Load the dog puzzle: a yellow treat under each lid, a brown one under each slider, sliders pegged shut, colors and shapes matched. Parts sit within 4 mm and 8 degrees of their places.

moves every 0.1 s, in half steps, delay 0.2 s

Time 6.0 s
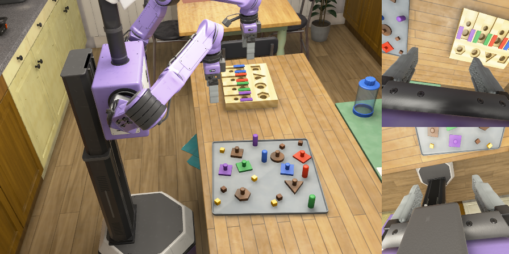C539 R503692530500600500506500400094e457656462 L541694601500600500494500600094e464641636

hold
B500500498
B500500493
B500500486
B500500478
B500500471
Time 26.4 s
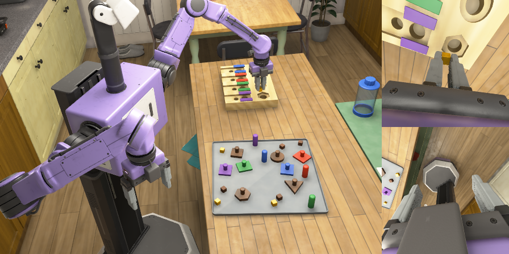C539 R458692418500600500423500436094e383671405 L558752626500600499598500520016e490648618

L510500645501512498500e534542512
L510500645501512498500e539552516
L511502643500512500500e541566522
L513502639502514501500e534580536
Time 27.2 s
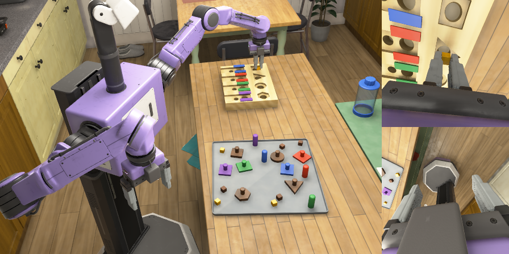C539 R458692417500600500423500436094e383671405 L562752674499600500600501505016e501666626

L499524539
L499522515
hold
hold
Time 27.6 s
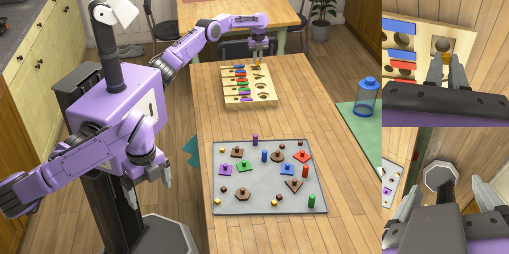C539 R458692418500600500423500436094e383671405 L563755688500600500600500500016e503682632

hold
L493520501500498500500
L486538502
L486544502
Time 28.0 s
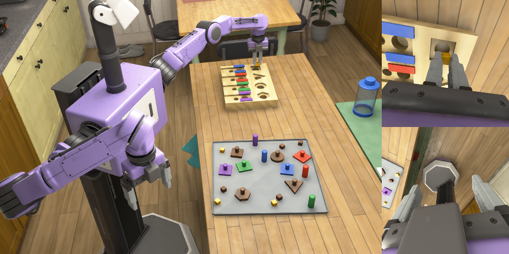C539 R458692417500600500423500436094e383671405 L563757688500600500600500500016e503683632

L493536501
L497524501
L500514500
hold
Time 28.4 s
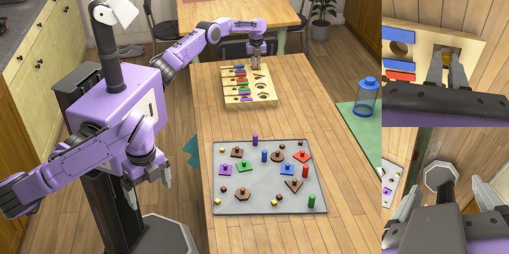C539 R458692418500600500423500436094e383671405 L561763689500600500600500501016e502684633

L500504500500500500510
L500502500500500500505
hold
hold
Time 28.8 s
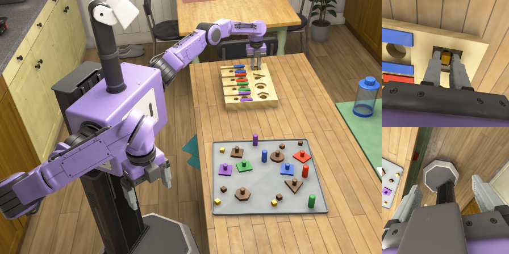C539 R458692418500600500423500436094e383671405 L561765689500600500600500501026e503685633

hold
hold
L498478495
L497460483
L487454449500502500500
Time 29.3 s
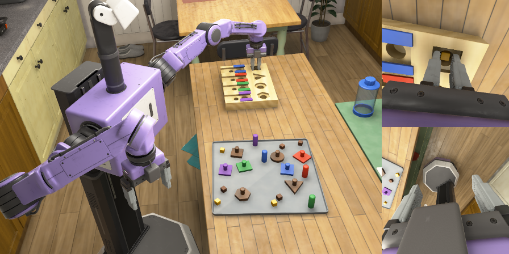C539 R458692418500600500423500436094e383671405 L561765689500600500600500501021e503686633

L471460417500504500509
L457472391500506500500e484366437
L449482380500508500500e486378422
L448490373499508502500e493396412
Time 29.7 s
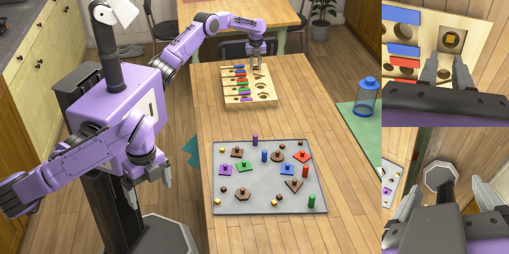C539 R458692418500600500423500436094e383671405 L559759679501600500600499500030e501673630

L451496370499510502500e495412409
L452498368499510502500
L452500368499510502500
L452500368499510502500
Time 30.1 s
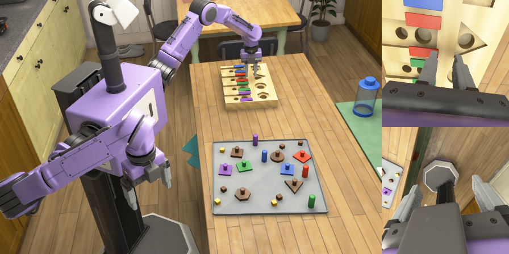C539 R458692418500600500423500436094e383671405 L551757659501600500600499495030e499654616

L452500368499510502500
L453500367499512502500
L455500367499512502500e473458427
L455500367499512502500e473464427
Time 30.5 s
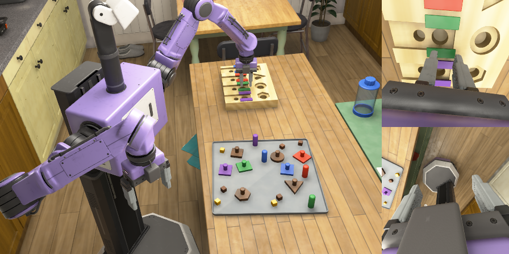C539 R458692418500600500423500436094e383671405 L542756637501600501599500489030e495643604

L455500367499510502500e470468428
L455500367497510501500e467472431
L453502367497512501500
L452502368499512502500
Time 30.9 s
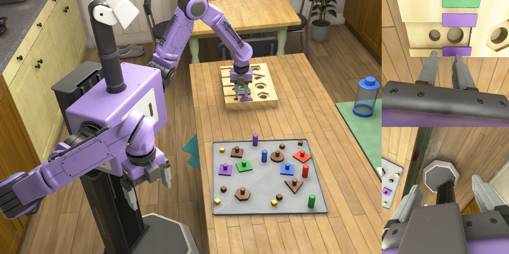C539 R458692417500600500423500436094e383671405 L535756615500600501599500483030e490636591

L455500367499512502500
L455500367499510502500
L455500367497510501500
L452500368497512501500e457490437
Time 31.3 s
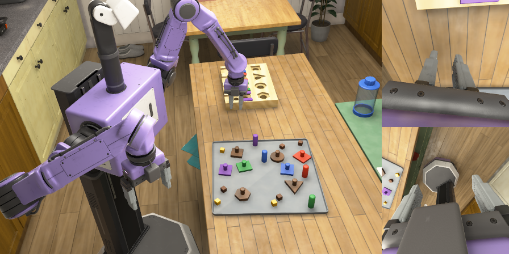C539 R458692417500600500423500436094e383671405 L527756593500600501597500477030e484632579

L452500368497512501500
L453502367499512502500
L453502367499510502500
L458500375497510501500
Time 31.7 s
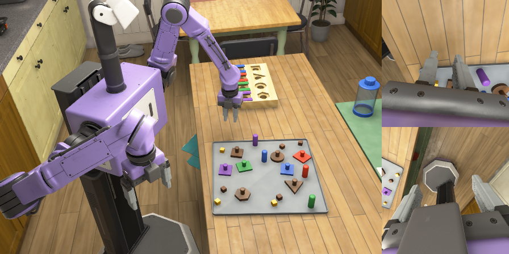C539 R458692418500600500423500436094e383671405 L520756571500600501596500471030e476630568

L461500388497512501500
L469500412497510501500
L477500433497508501500
L487500458
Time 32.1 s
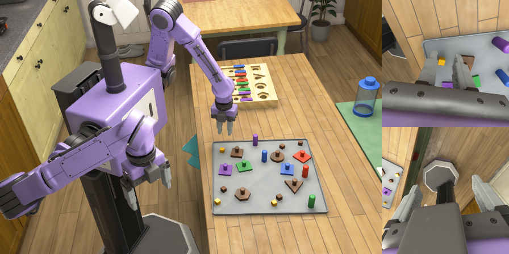C539 R458692417500600500423500436094e383671405 L513756552501600501594500466030e469630559

hold
hold
hold
hold
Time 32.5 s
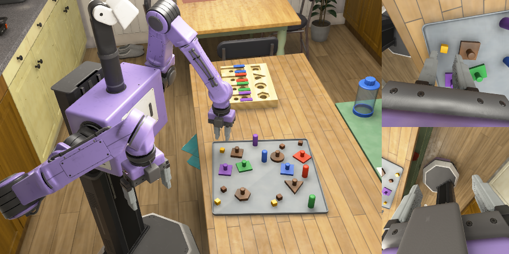C539 R458692417500600500423500436094e383671405 L510756545500600501593500464030e466631556

L495512496499504502500
L492524494499508502500
L492548494
L495566496
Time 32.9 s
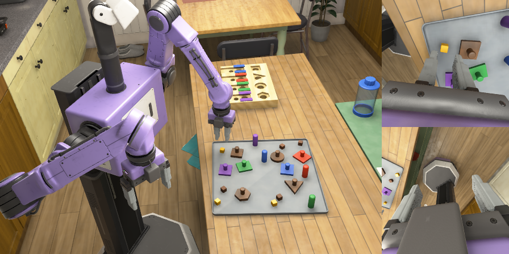C539 R458692417500600500423500436094e383671405 L510757545500600500593500463030e467631557

L498568499
L500556500
L500536500
L500520500
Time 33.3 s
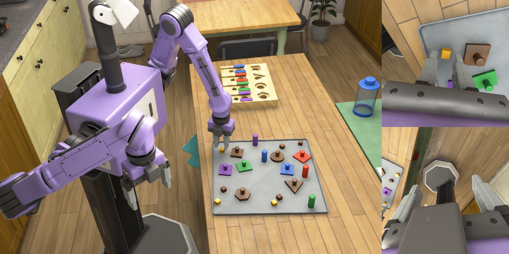C539 R458692417500600500423500436094e383671405 L509767544499600500592501460030e477634554

hold
hold
hold
L500500500500500500483
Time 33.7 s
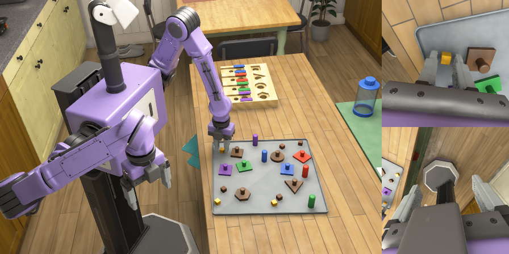C539 R458692417500600500423500436094e383671405 L509771544499600500592500460030e482637553

hold
hold
hold
hold
hold
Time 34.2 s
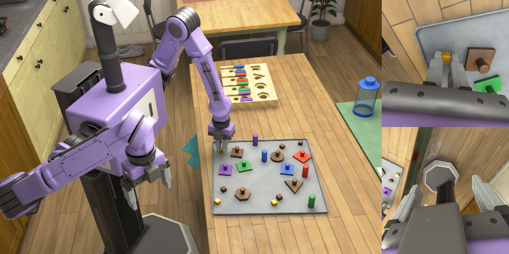C539 R458692417500600500423500436094e383671405 L509771544499600500592501460016e482637553

L501476503
L504452511
L514430536500498500500
L525426563500494500500e442464547
L537436593500492500500e462472553
L548452612500490500500
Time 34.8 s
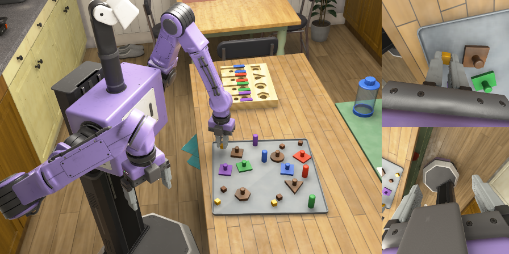C539 R458692417500600500423500436094e383671405 L510764546500600500592500460016e476633556

L554470623502488501500
L556484629503486499500
L554492632503486499500
L553496634503488499500
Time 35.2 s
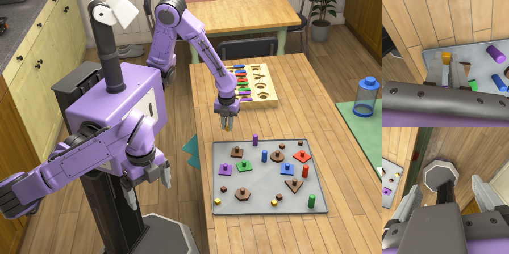C539 R458692417500600500423500436094e383671405 L517755563500600499594500466016e473629566

L555498635503488499500e546512551
L555500635503488499500
L556500633503486499500
L556500633503486499500
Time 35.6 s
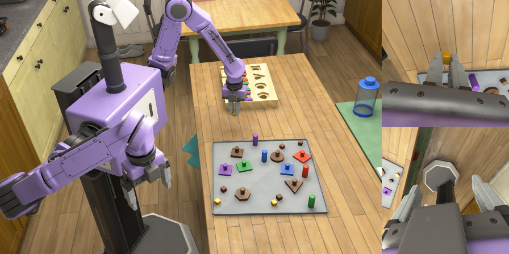C539 R458692417500600500423500436094e383671405 L527754584500600499596500473016e479630577

L555500635502486501500
L555500635503488499500
L555500635503488499500e545536559
L555498635503488499500
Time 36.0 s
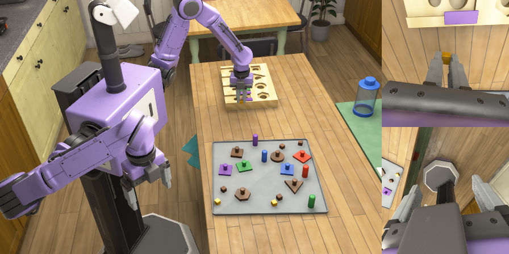C539 R458692417500600500423500436094e383671405 L536754606500600499598500481016e487633587

L556498633503486499500
L556498633503486499500
L556500633503486499500
L555500635502486501500
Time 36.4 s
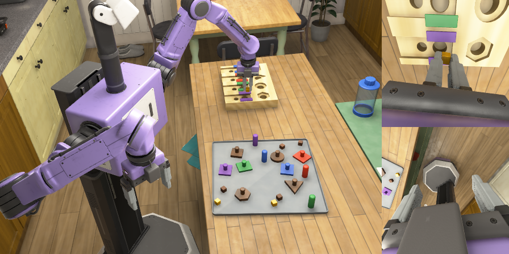C539 R458692417500600500423500436094e383671405 L545753628500600499599500488016e493640598

L554502632502486501500
L553504625503488499500
L547508611503490499500
L538512591503492499500
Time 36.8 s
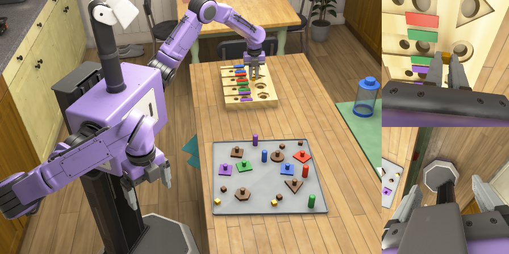C539 R458692418500600500423500436094e383671405 L554753650499600499600501496016e499650610

L524518560e522554528
L514522531501496498500
L504518511
L502510501
